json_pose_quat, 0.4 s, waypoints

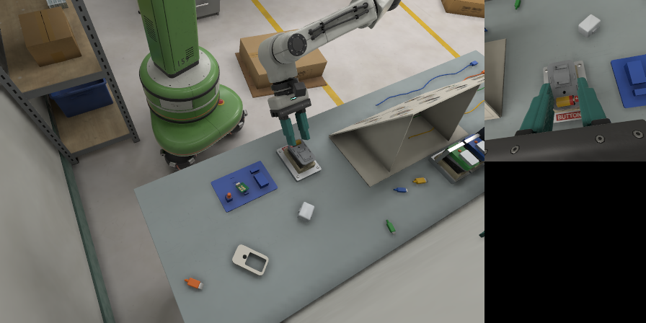R 735 -175 884, 69 -20 -70, -27 -96 0, 34. Camera 926 -625 1499, -33 40 -85, 70 71 7
{"arm": {"position": [0.735, -0.175, 0.884], "rotation": [0.055, 0.913, -0.127, 0.384], "gripper": 0.034}}

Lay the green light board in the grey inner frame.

{"arm": {"position": [0.717, -0.329, 0.874], "rotation": [0.048, 0.891, -0.098, 0.440], "gripper": 0.038}}
